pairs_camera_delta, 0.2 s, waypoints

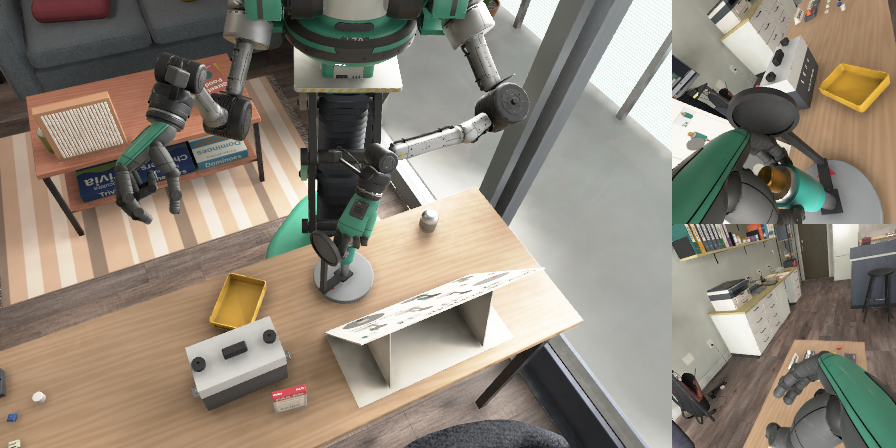R -275 -21 764, 31 94 14, -89 34 -31, 27, tips 15 26 125, 24 67 126, 7 68 126, -10 40 66, -21 39 59. L 27 44 1151, -4 59 80, 46 -71 54, 39, tips 16 -19 124, 24 -74 125, 6 -73 125, -9 -41 58, -21 -40 53. Base. Camera 1109, 4 -59 -80

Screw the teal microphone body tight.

R: position x=-1 y=+0 z=+0 grip=+1 thumb thumb_x=+0 thumb_y=+0 thumb_z=+0 middle middle_x=+0 middle_y=+1 middle_z=+0 ring ring_x=+0 ring_y=+0 ring_z=+0 little little_x=+0 little_y=+0 little_z=+0 | L: position x=+0 y=+0 z=+1 rotation rx=-0.9 ry=+15.3 rz=+21.3 grip=-15 thumb thumb_x=+0 thumb_y=-10 thumb_z=-2 index index_x=+0 index_y=+6 index_z=-1 middle middle_x=+0 middle_y=+5 middle_z=-2 ring ring_x=-1 ring_y=-1 ring_z=-1 little little_x=+0 little_y=-1 little_z=-1
